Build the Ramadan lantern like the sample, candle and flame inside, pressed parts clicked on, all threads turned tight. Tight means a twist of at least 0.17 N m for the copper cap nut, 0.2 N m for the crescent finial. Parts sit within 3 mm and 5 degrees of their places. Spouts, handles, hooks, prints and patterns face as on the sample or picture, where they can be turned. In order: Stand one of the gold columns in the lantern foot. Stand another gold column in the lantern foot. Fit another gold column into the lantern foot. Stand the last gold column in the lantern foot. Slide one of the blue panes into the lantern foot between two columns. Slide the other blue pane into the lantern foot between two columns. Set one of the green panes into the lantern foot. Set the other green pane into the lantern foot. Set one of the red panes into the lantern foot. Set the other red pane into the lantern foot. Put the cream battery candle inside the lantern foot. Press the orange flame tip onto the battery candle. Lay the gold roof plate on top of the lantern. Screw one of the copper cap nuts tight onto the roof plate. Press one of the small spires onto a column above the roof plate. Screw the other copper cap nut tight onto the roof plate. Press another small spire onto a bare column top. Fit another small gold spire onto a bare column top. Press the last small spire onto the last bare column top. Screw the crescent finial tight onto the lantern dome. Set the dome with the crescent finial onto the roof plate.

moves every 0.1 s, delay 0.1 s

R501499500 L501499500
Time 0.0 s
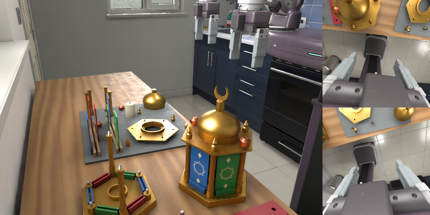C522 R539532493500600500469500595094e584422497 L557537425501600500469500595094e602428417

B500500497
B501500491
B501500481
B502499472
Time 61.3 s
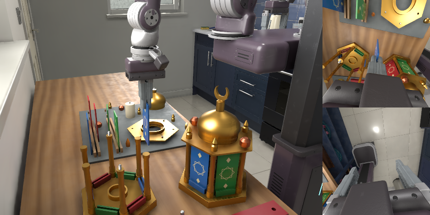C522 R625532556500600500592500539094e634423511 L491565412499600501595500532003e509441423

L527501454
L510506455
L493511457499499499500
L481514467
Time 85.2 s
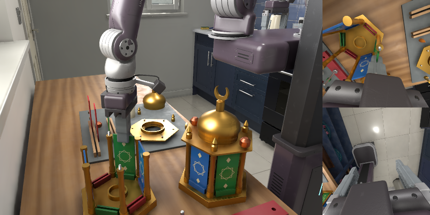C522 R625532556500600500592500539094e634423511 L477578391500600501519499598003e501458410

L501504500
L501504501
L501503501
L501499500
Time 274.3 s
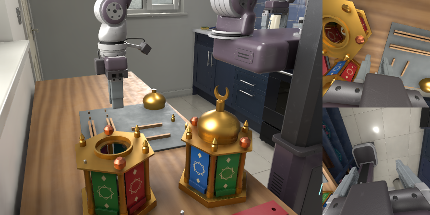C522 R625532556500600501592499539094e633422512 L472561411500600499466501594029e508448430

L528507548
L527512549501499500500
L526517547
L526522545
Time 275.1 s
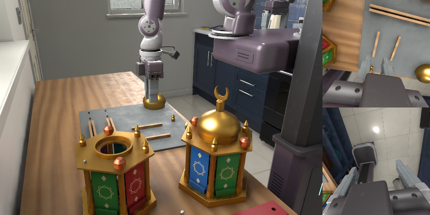C522 R625532556500600501592499539094e633422512 L493575450500600499465501594029e510450451

Re500499501 L525529543e505527532
Re500499501 L525529542e500526537
L523529541e501527542
L520525538e505525540
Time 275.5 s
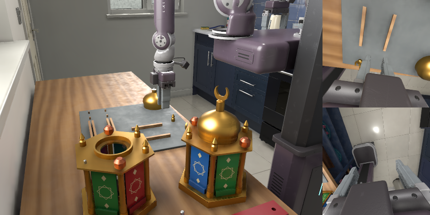C522 R625532556500600501592500539094e633421513 L503587468500600500465500594029e509461466

L517520532e507520534
Re500499500 L514516523e505516525
L509510514
L505505506
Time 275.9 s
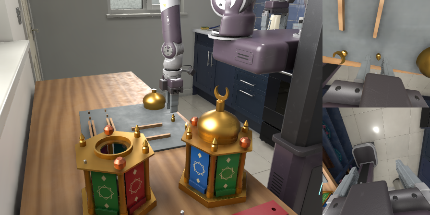C522 R625532556500600500592500539094e633422513 L510597482500600499465501594029e511470481

L502502502
hold
hold
hold
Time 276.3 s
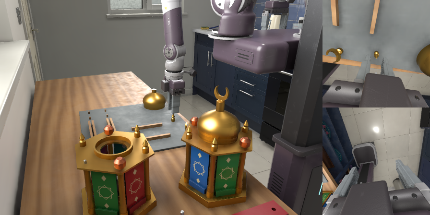C522 R625532556500600500592500539094e633421513 L511598484500600500465500594029e512471483

hold
hold
L500500498
hold
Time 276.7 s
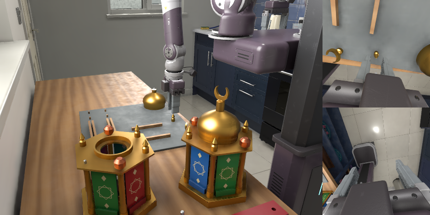C522 R625532556500600500592500539094e633421513 L511598484500600500465500594029e512471483

hold
hold
L501503500
L501509501
L501517501
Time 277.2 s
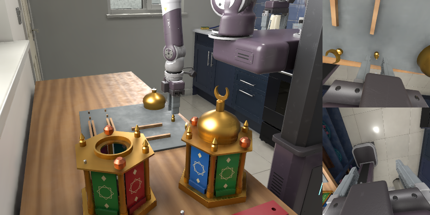C522 R625532556500600500592500539094e633421513 L511600484500600500465500594029e512472483

L501521500
L501518499
L501512499
hold
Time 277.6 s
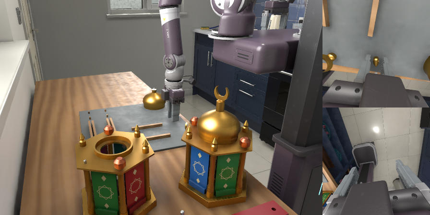C522 R625532556500600500592500539094e633421513 L511608484500600500465500594029e510480485

hold
L500499499
hold
L500500499500500500471
hold
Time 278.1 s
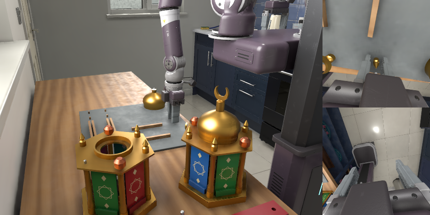C522 R625532556500600500592500539094e633421513 L511609484500600500465500594029e510482485

hold
L501499500
hold
L500495498
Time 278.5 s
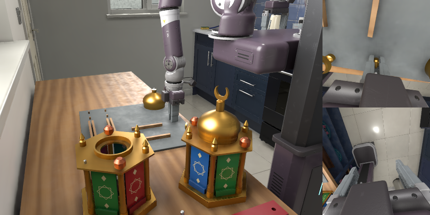C522 R625532556500600500592500539094e633422513 L511609484500600500465500594013e510482485

L497490495
L491486485
L485483475
L479480466
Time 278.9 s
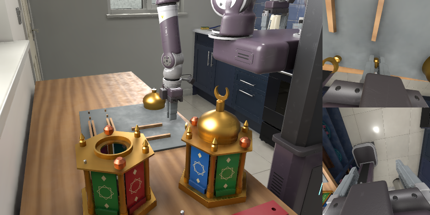C522 R625532556500600500592500539094e633422513 L508604480500600500465500594013e509478482

L475477459
L473475456
Re500499500 L473474456e484476459
Re500500500 L474474456e481476462
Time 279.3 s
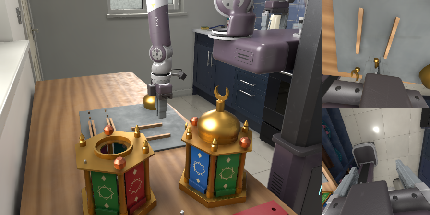C522 R625532556500600500592500539094e633422513 L498594462500600501465499594013e502469464

Re500501500 L473475457e486477463
Re500502499 L472475457499499500500e491478464
Re500502499 L472475457e487478465
L475477462
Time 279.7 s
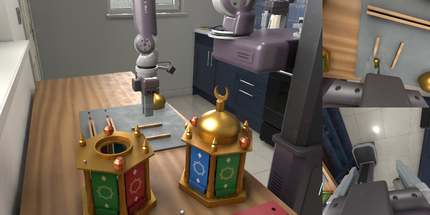C522 R625532556500600500592500539094e633422513 L487584444500600500465500594013e495458447

L479481468
L480482470
L479479466
L476476460
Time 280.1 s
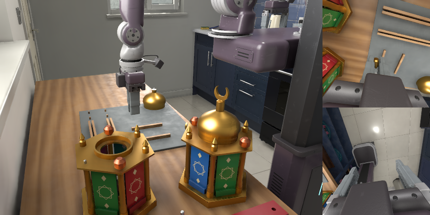C522 R625532556500600500592500539094e633422512 L478576430500600501464499593013e494451435

L474475457499500500500
L474475456
L474475457
L474475457
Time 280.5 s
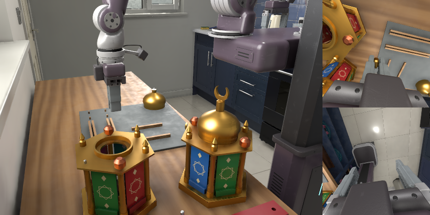C522 R625532556500600500592500539094e633422512 L467565411500600501464499593013e497447427

L474476455
L476479454
L483489451
L491499447
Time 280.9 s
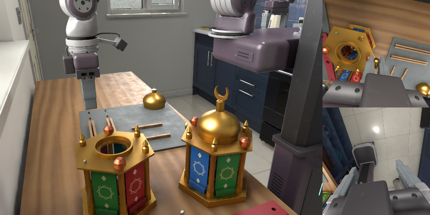C522 R625532556500600500592500539094e633422512 L456556392500600501465499594013e498448419

L500512448
L508522452
L512524460
L511522468
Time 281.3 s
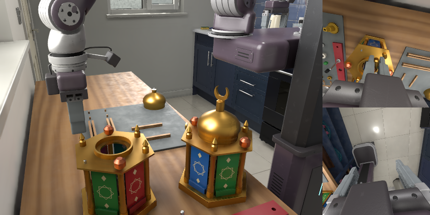C522 R625532556500600500592500539094e633422512 L457562370500600501465499594013e497459406

L509516478
L506510488
L503504495
L501501499499500500500
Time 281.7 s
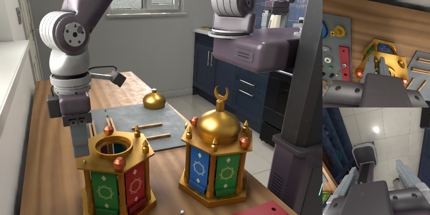C522 R625532556500600500592500539094e633422512 L460568361500600501465499594013e499467399

hold
hold
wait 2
L501499502
hold
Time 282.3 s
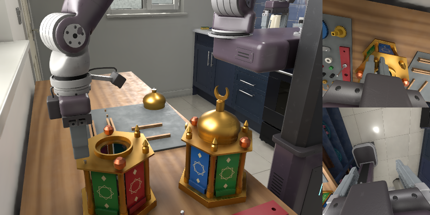C522 R625532556500600501592500539094e633422512 L460568361500600500465500594013e499467399

L501498502
hold
hold
hold
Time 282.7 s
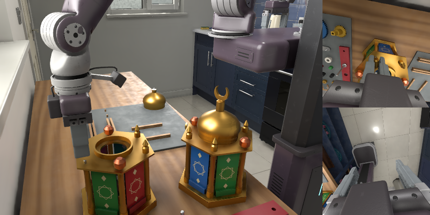C522 R625532556500600501592500539094e633422512 L460568361500600500465500594013e499467399

Re501505494 L503503501
L505507502
L504507502
L502505501
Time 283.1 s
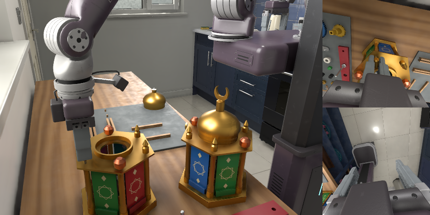C522 R625532556500600501592499539094e634423511 L461570362500600500465500594013e499468400

L501508502
L501510501
L502512501
L502511501
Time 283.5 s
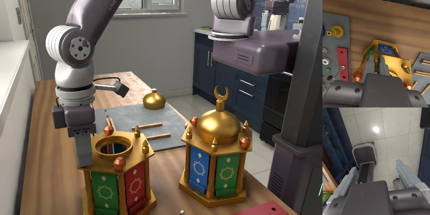C522 R625532556500600501592500539094e634423511 L461573362500600500465500594013e498470399

L502516502
L502520502
L502521502
hold
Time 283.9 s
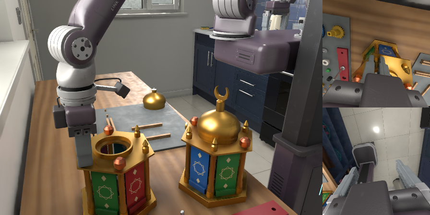C522 R626532557500600500592500539094e634423511 L461573362498600499465501594013e498472399

hold
L502519502
L502509502
L502500502
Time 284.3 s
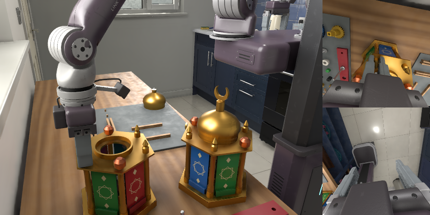C522 R626532557500600500592500539094e634423511 L461574361498600499465501594013e498472399

L502497502
hold
hold
hold
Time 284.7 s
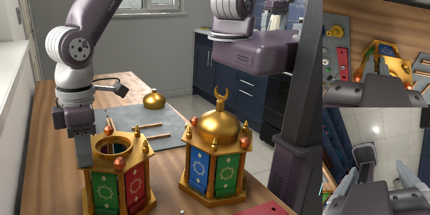C522 R625532556500600501592499539094e634423511 L461574362500600500465500594013e499470399

L501498501500500500500
hold
hold
hold
L501499501
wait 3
L501499501500500500510
